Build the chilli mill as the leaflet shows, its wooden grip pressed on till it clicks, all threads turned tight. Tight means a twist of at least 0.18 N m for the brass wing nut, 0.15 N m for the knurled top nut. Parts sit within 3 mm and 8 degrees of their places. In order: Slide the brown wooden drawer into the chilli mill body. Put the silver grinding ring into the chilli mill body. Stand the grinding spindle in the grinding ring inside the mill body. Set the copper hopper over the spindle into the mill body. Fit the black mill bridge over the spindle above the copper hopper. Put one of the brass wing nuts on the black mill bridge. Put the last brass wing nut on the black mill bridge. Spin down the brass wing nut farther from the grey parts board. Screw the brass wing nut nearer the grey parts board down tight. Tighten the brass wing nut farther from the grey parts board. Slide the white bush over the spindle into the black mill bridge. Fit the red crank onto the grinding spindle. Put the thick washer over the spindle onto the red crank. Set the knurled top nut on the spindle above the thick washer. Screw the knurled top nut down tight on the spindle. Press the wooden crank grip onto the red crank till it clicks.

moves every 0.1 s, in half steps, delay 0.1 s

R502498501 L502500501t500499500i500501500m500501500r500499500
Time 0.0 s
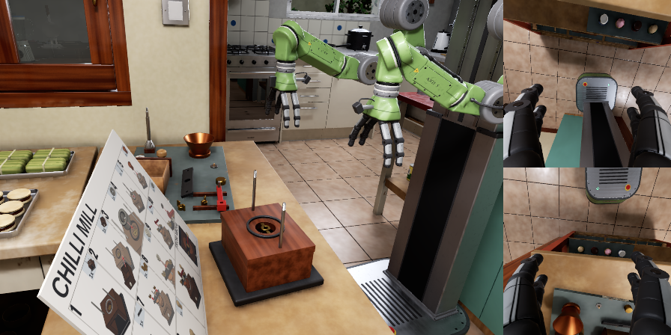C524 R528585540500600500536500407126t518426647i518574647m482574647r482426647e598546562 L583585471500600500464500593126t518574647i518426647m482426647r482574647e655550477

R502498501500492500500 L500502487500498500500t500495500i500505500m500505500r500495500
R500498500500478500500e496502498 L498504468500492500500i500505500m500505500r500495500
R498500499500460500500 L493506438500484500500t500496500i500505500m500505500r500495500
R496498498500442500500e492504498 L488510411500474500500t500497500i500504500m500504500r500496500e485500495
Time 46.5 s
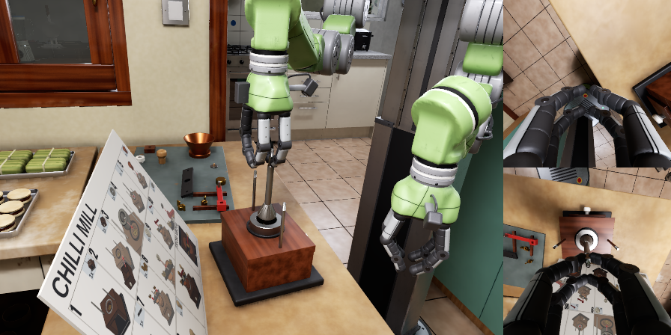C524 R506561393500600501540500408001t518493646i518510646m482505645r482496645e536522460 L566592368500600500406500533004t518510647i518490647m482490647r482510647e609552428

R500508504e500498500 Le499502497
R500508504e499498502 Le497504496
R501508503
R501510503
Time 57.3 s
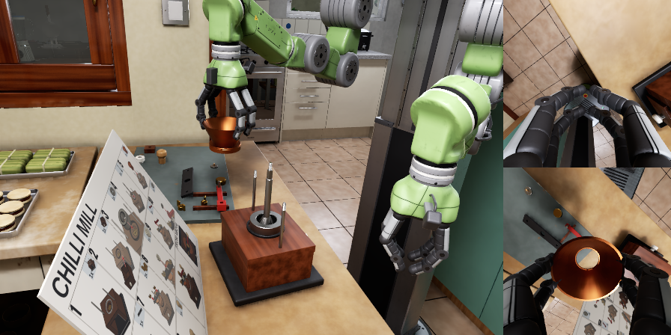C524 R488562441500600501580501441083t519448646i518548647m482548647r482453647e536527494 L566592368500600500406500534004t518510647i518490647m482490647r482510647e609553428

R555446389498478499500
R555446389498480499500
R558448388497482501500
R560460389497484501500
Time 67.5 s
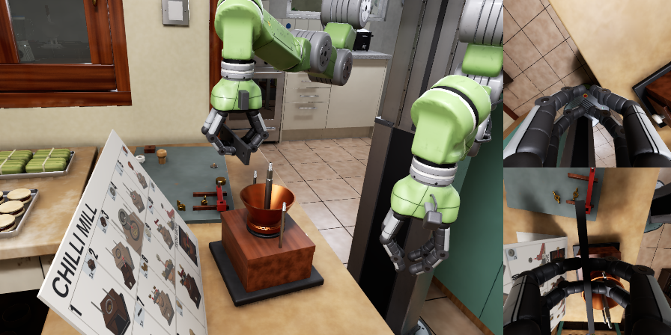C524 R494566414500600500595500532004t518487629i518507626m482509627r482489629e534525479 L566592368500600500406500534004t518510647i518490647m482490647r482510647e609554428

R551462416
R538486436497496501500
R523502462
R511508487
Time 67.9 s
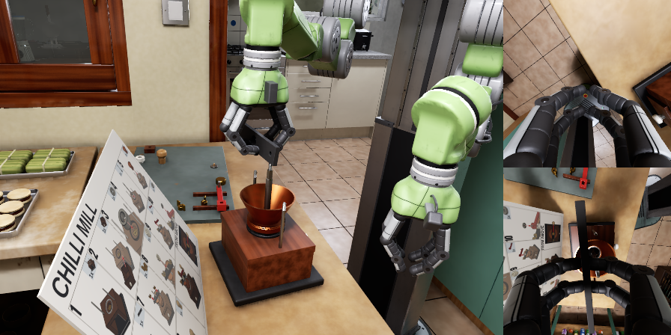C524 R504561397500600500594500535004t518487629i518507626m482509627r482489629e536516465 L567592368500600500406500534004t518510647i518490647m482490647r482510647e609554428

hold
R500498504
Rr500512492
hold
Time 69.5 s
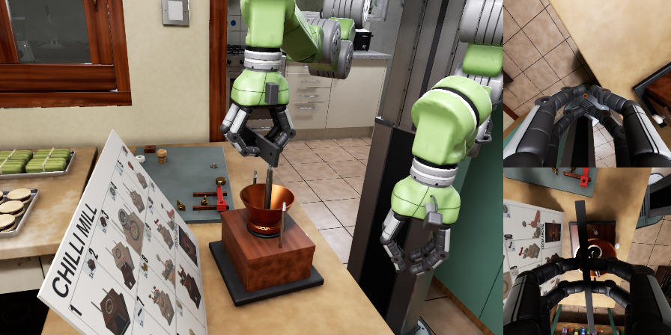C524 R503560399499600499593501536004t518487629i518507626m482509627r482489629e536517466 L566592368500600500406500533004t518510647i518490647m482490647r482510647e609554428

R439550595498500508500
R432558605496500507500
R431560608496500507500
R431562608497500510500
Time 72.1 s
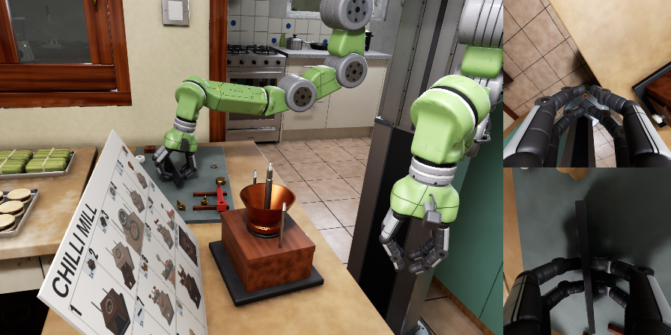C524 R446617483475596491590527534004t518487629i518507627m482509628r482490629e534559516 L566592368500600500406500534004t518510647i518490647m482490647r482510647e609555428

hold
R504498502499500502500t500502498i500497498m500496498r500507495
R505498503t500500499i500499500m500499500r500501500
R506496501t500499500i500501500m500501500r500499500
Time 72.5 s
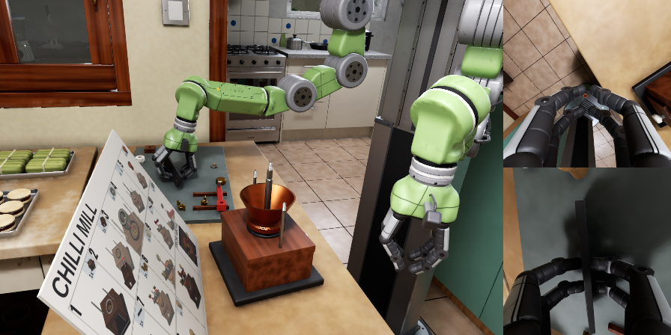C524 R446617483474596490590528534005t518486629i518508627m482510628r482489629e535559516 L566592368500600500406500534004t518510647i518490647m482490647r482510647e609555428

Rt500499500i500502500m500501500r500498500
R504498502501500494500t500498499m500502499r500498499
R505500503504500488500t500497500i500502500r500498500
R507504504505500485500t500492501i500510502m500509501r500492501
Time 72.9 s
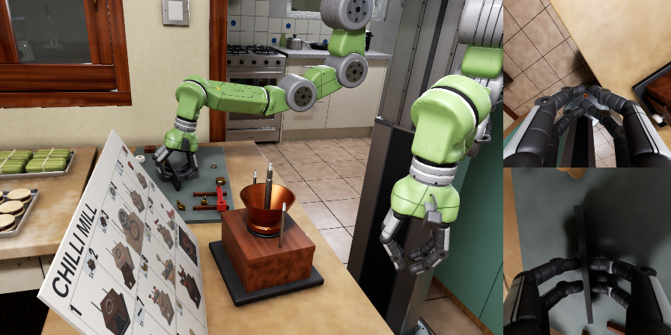C524 R447617483478597491591524534010t518484629i518510627m482512628r482487629e534558515 L566592368500600500406500533004t518510647i518490647m482490647r482510647e609555428

R505504503505500485500t500488501i500517502m500515502r500486501
R505504503505500485500t500487502i500518502m500518502r500484501
R505502503506500487500t500491502i500513502m500515501
R507502504506500487500m500511500
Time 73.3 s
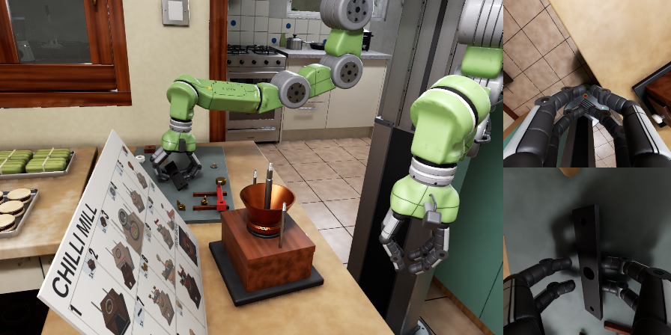C524 R448618484488599495593513535042t518470631i518528630m482530630r482471630e528555513 L566592368500600500406500534004t518510647i518490647m482490647r482510647e609555428

R507502504505500485500
R507504504505500485500m500499500
R505504503504500487500t500501499m500496501
R506502501504500491500
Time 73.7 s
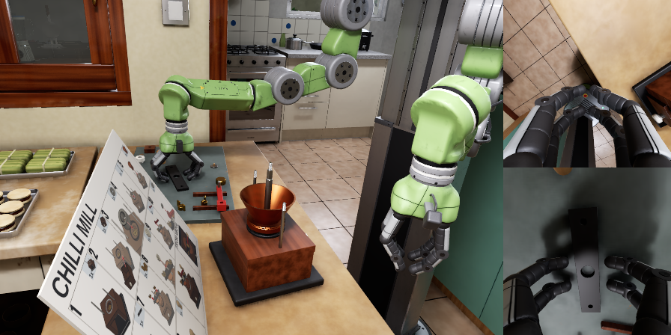C524 R449619484498600499593502536046t518468632i518531630m482533630r482469630e523552512 L566592368500600500406500534004t518510647i518490647m482490647r482510647e609555428

R507500504
Rm500498500
hold
hold
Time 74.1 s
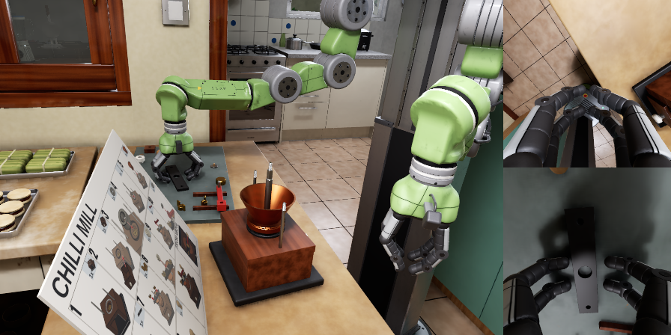C524 R450619485500600500593500535046t518469631i518531631m482530631r482469630e523552511 L566592368500600500406500533004t518510647i518490647m482490647r482510647e609555428

hold
R499500502500494500500t500504500i500497500m500497500r500502500
R496502504498488499500t500507500i500495500m500495500r500505500
R496502504i500495500m500495500
R498502504500494500500i500495500m500495500r500505500
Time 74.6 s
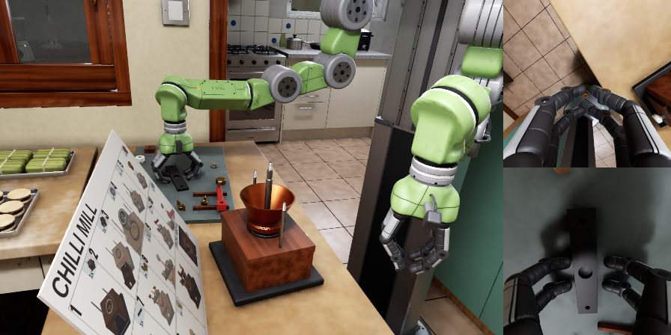C524 R450619485500600500592500540038t518474631i518528630m482527630r482472630e522551511 L566592368500600500406500533004t518510647i518490647m482490647r482510647e609555428

R502500501500498500500i500495500m500495500r500504500
R502500501500502500500t500501500i500495500m500495500r500504500
Rt500502500i500495500m500495500r500504500
Rt500503500i500500501m500501500r500500501
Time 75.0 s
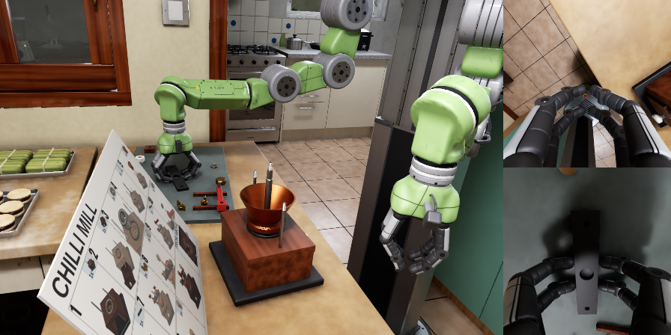C524 R449619485500600500591500541031t518476631i518523630m482522630r482476630e522551511 L566592368500600500406500534004t518510647i518490647m482490647r482510647e609555428

Rt500501499i500496498m500495498r500505498
Rt500505497i500490495m500489495r500511495
R502498501t500508496i500485493m500484493r500515493
R504478496i500487494
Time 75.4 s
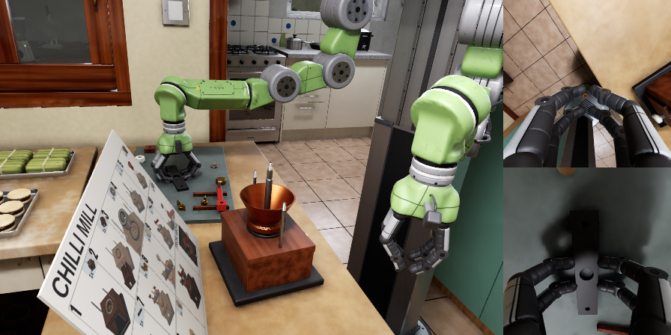C524 R449619485500600500592500540027t518477630i518521630m482521630r482478630e522551511 L566592368500600500406500534004t518510647i518490647m482490647r482510647e609555428

R510454485m500487494
R529436456499500502500e516474486 Le498502499
R550430427
R562426406
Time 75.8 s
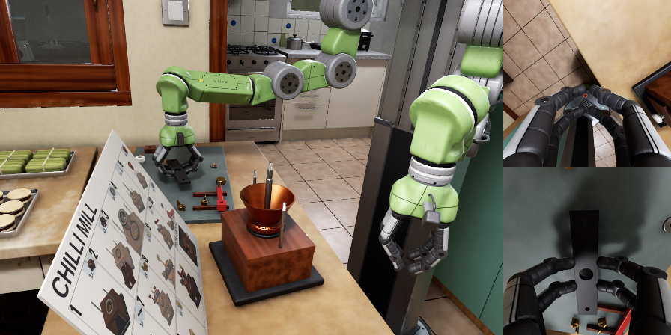C524 R454609477500600499592501540027t518478630i518520629m482520630r482478630e526547509 L566592369500600500406500533004t518510647i518490647m482490647r482510647e609555428

R565426401500502500500
R565424396
R564426398
R564426398501502498500
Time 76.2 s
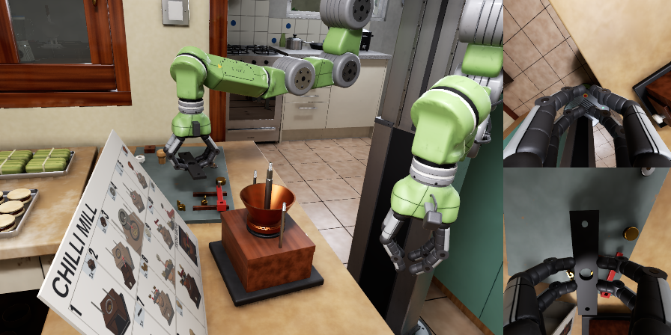C524 R468594456499600500592501539027t518478630i518520629m482520630r482478630e530542501 L566592368500600500406500533004t518510647i518490647m482490647r482510647e609555428

R566426399
R566424399498502499500
R566424399498502499500
R566426399
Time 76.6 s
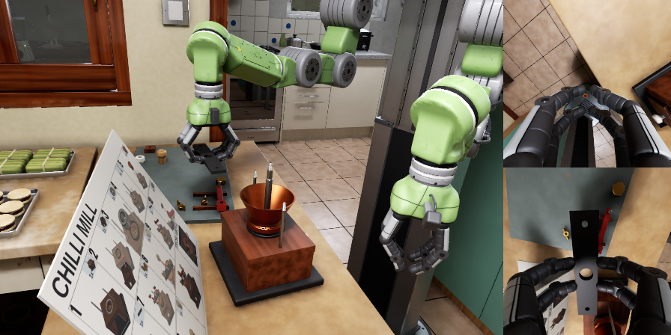C524 R479581437499600500592501538027t518478630i518520629m482520630r482478630e532536493 L566592368500600500406500534004t518510647i518490647m482490647r482510647e609555428

R565426401500502500500
R565428401
R565428401498502499500
R564442402e511446429
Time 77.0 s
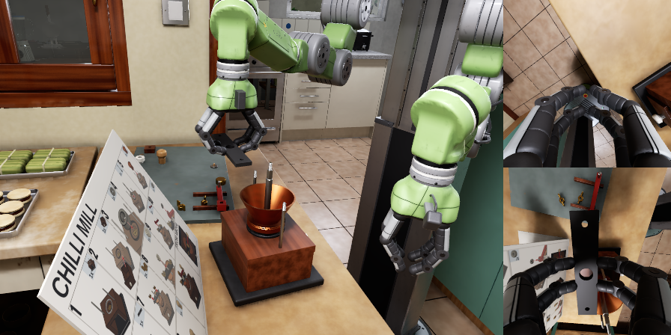C524 R494565413500600501593500537027t518478630i518520629m482520630r482478630e534523476 L566592368500600500406500534004t518510647i518490647m482490647r482510647e609555428

R561460408e513458433
R548484430e511478447
R530500457e508496466
R512506481497502501500e503502486
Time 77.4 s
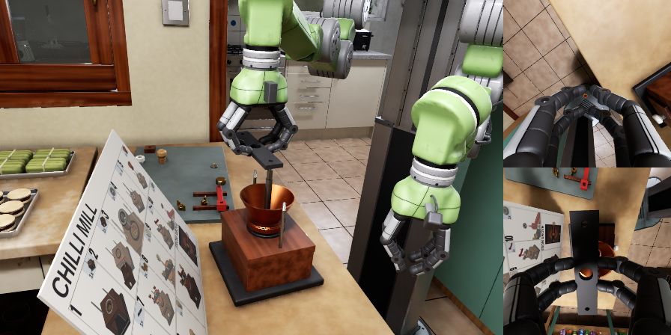C524 R504560398500600501593500536027t518478630i518520629m482520630r482478630e536517466 L567592368500600500406500534004t518510647i518490647m482490647r482510647e609555428

hold
hold
hold
hold
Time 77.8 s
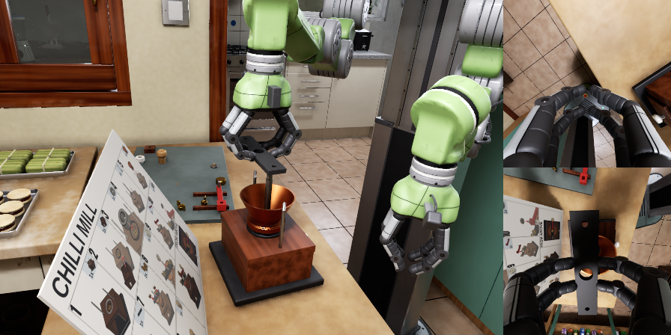C524 R504561396499600500593501536027t518478630i518520629m482520630r482478630e537517465 L566592368500600500406500534004t518510647i518490647m482490647r482510647e609555428

hold
R502496505
hold
hold
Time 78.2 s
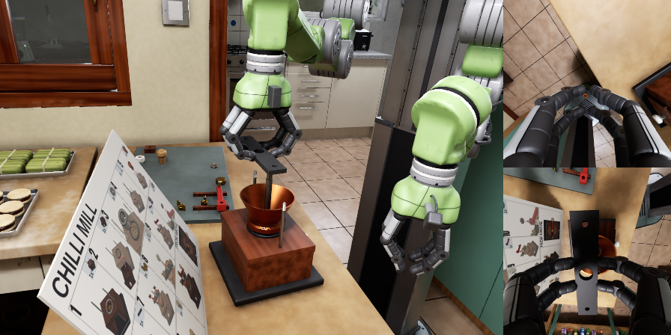C524 R504561396499600500593501536027t518478630i518520629m482520630r482478630e537517465 L567592368500600500406500533004t518510647i518490647m482490647r482510647e609555428

hold
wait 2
R515500501
R530504499500498500500
R531504500
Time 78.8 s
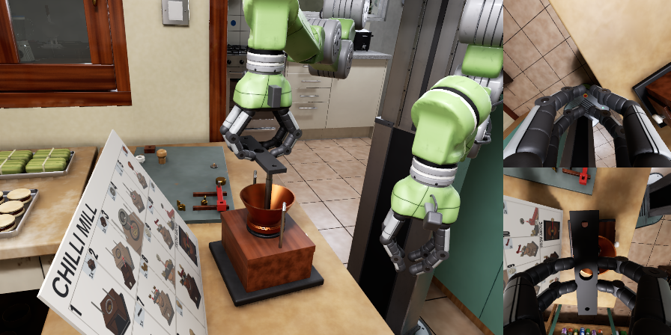C524 R505561396499600500593501536027t518478630i518520629m482520630r482478630e537517465 L566592368500600500406500534004t518510647i518490647m482490647r482510647e609555428

R524504501
R513510502
R505522503
R500536504 Le498494499
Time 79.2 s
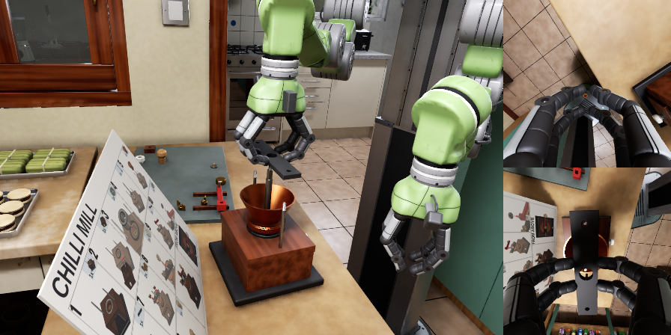C524 R510563396499600500593501537027t518478630i518520629m482520630r482478630e540520465 L567592368500600500406500533004t518510647i518490647m482490647r482510647e609555428

R500546504
R500544504
R501532503
R501516503
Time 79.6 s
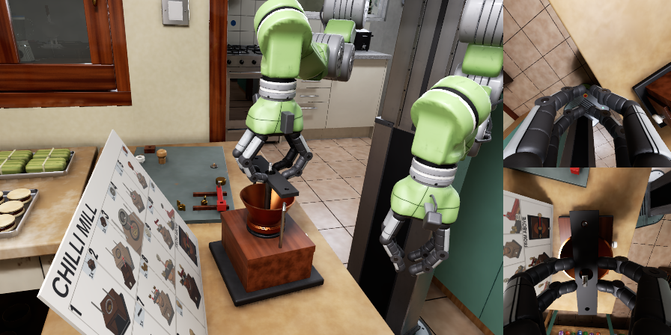C524 R510573396500600500593500536027t518478630i518520629m482520630r482478630e540527465 L566592368500600500406500534004t518510647i518490647m482490647r482510647e609554428

hold
hold
hold
hold
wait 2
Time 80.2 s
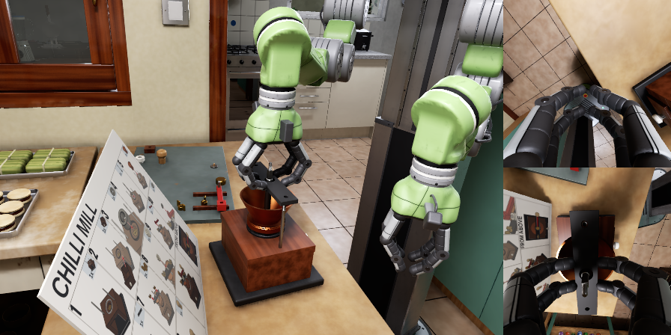C524 R510575396500600500593500536027t518478630i518520629m482520630r482478630e540527466 L566592368500600500406500534004t518510647i518490647m482490647r482510647e609554428

R499500502500502500500
R499504502
R498506504
R500508504
R502510505t500508495i500489495
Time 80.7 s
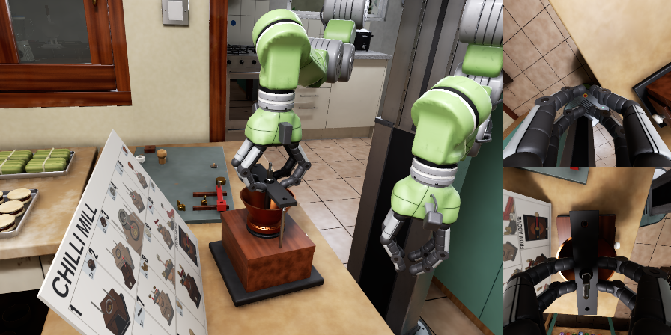C524 R509576395500600500593500536027t518478630i518520629m482520630r482478630e540528465 L566592368500600500406500534004t518510647i518490647m482490647r482510647e609554428

R503510504
R501508503
R501506503
R501508503
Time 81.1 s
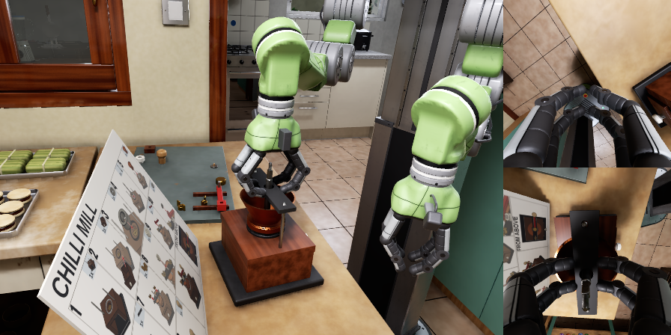C524 R510579395500600500593500536027t518478629i518520630m482520630r482478630e540530466 L566592368500600500406500534004t518510647i518490647m482490647r482510647e609554428

R501510503
R501508503
R501502503
hold
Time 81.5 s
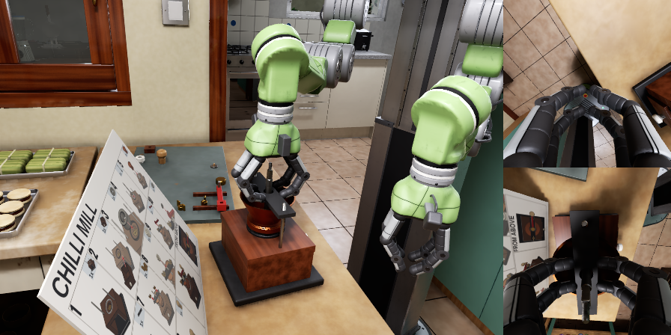C524 R510581395500600500593500536027t518478629i518520630m482520630r482478630e540531466 L566592368500600500406500534004t518510647i518490647m482490647r482510647e609554428

hold
R501498503t500504498i500494498m500493497r500507497
Rt500499500i500499500m500499500r500501500
Ri500501500m500501500r500499500
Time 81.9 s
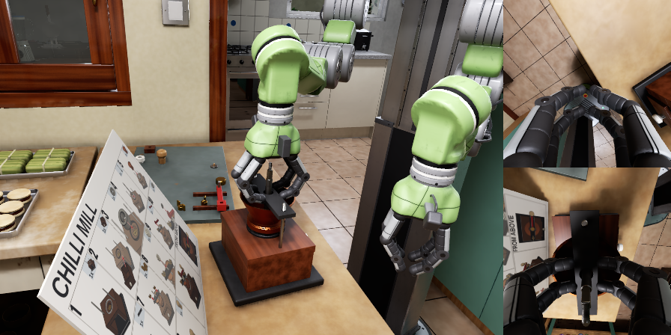C524 R510581395500600500593500536029t518476630i518521630m482521630r482477630e540531465 L566592368500600500406500534004t518510647i518490647m482490647r482510647e609554428

Rt500499500i500501500m500501500r500499500
Rt500498500i500502500m500502500r500499500
Rt500497500i500502500m500502500r500498500
Rt500495500i500506500m500507500r500494500
Rm500506500r500495500
Rr500498500
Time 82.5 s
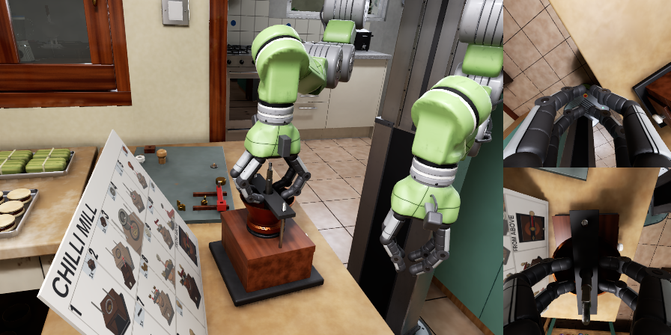C524 R510581395500600500593500536036t518473630i518525630m482525630r482473630e540531465 L567592368500600500406500533004t518510647i518490647m482490647r482510647e609554428

Rt500500501i500502500
hold
hold
R501492503
R503478504
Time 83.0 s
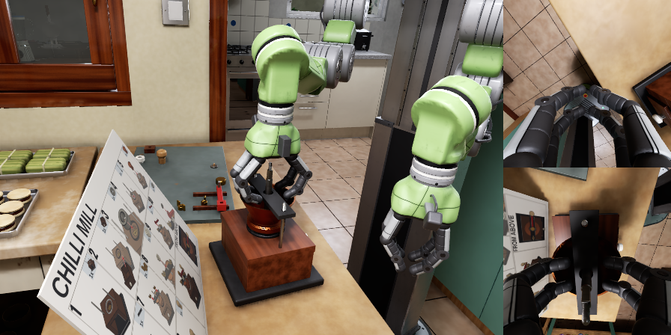C524 R510581395500600500593500536042t518471631i518529630m482529630r482471630e540531465 L566592368500600500406500534004t518510647i518490647m482490647r482510647e609554428

R501466503
R500464504
R500472504
hold
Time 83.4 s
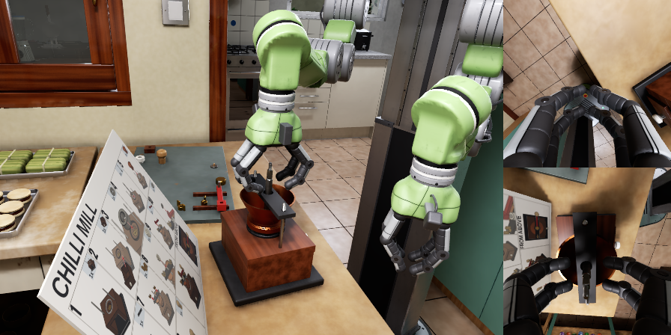C524 R510574395499600500593501536042t518471631i518529630m482529630r482471630e540527465 L567592368500600500406500534004t518510647i518490647m482490647r482510647e609554428

R501496503
hold
hold
Rt500498502i500502502m500502502r500498502
Rt500489510i500512510m500511510r500488510
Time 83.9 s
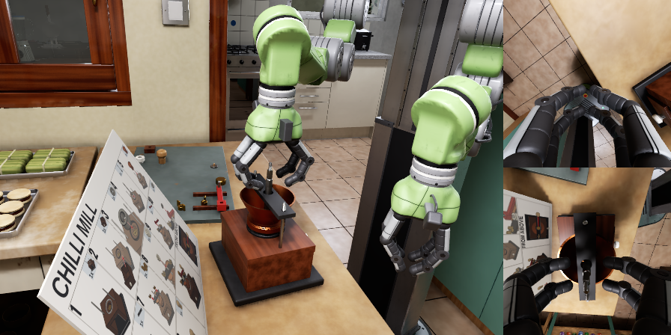C524 R510574395500600500593500536042t518471631i518529630m482529630r482471630e540527465 L566592368500600500406500534004t518510647i518490647m482490647r482510647e609554428

Rt500473516i500528516m500527516r500472516
Rt500464512i500533513m500533513r500467513
Rt500472505i500527506m500527506r500473506
Rt500484500i500518500m500519500r500482500
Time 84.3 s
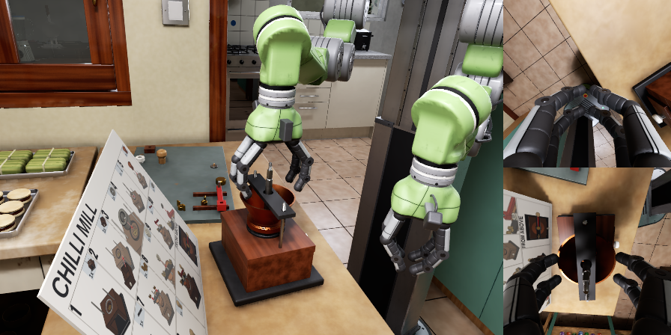C524 R510574395500600500593500536096t518444647i518556646m482555646r482444646e540527465 L567592368500600500406500534004t518510647i518490647m482490647r482510647e609554428

Rt500492498
Rt500496499
hold
hold
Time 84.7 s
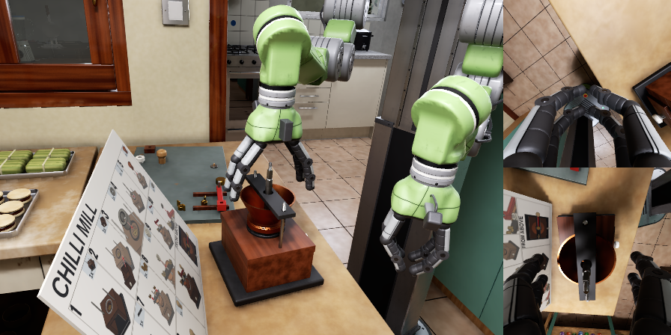C524 R510574395500600500593500536126t518426646i518573646m482574646r482427646e540527465 L566592368500600500406500534004t518510647i518490647m482490647r482510647e609554428

hold
R496498525500504500500t500507500i500494500m500493500r500506500
R488500550500508500500t500513500i500488500m500488500r500512500
R477514582498512499500t500512500i500488500m500488500r500512500
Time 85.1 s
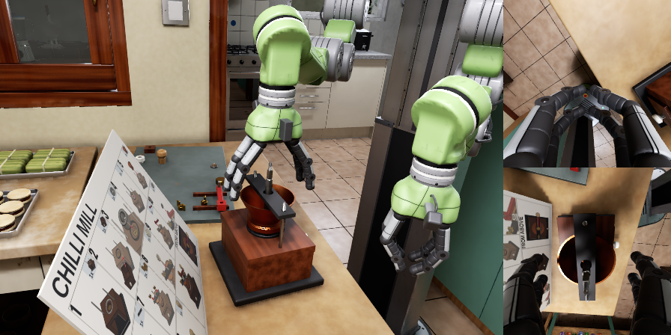C524 R509574396499600500594500535126t518428647i518572647m482572647r482428647e540527466 L567592368500600500406500533004t518510647i518490647m482490647r482510647e609554428

R467528602500518500500t500509500i500488500m500488500r500512500
R456544615500524500500t500505500i500488500m500488500r500512500
R448554613501526498500t500504500i500488500m500488500r500512500
R441562609501526498500t500505500i500488500m500488500r500512500
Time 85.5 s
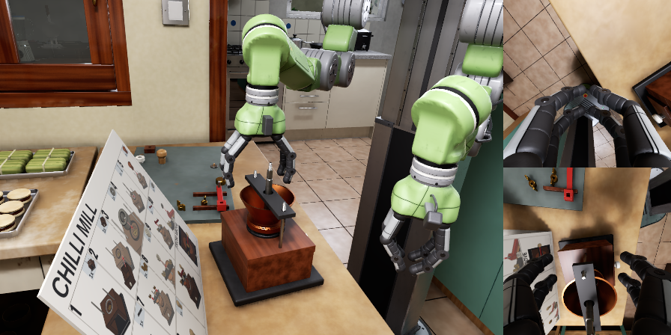C524 R503579415499600499597501523097t518442647i518555647m482556647r482445647e540537481 L567592368500600500406500534004t518510647i518490647m482490647r482510647e609554428

R432564605503528499500t500507500i500488500m500488500r500512500
R426562599502528501500t500508500i500488500m500488500r500512500
R422560593502526501500t500509500i500488500m500488500r500512500
R422558586502522501500t500509500i500488500m500488500r500512500
